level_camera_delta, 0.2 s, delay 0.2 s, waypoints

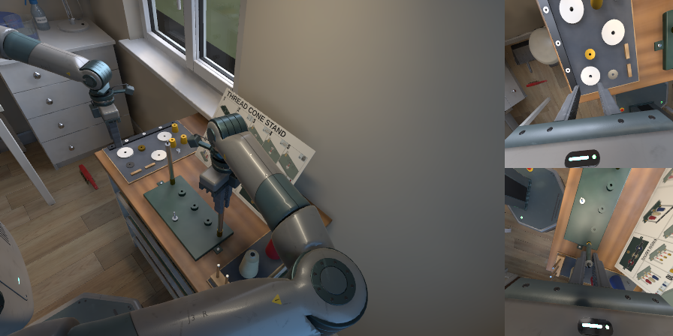R -5 620 442, 0 100 0, 57 0 82, 15. L -416 717 769, 0 100 0, 58 0 -81, 43. Base. Camera 798, 9 72 69, 99 -13 0

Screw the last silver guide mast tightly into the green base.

R499499498500489500485 L500499501500500500500 B500500500
